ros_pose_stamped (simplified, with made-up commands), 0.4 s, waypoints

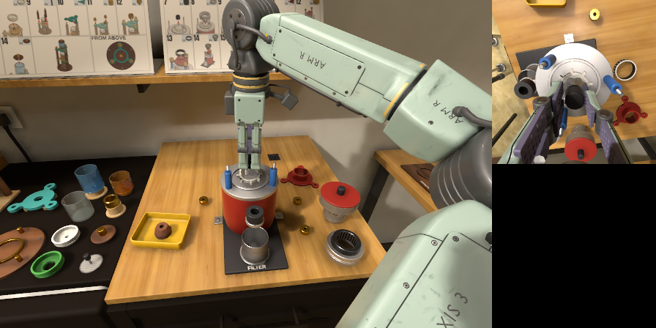R 671 -18 196, 0 0 -100, 100 -9 0, 28. Base. Head -1 35. Camera 244 -2 475, 82 -1 -57, -2 -100 0
pose: {position: {x: 0.6711, y: -0.0183, z: 0.1957}, orientation: {x: 0.739, y: 0.674, z: 0.000, w: 0.001}}
gripper: {position: 0.0276}
base: {forward: 0.0000, left: 0.0000, turn_left: 0.000}
head: {pan: -0.018, tilt: 0.612}

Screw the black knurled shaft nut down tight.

pose: {position: {x: 0.6710, y: -0.0181, z: 0.1951}, orientation: {x: 0.357, y: 0.934, z: 0.002, w: 0.000}}
gripper: {position: 0.0385}
base: {forward: 0.0001, left: 0.0000, turn_left: 0.000}
head: {pan: -0.020, tilt: 0.611}
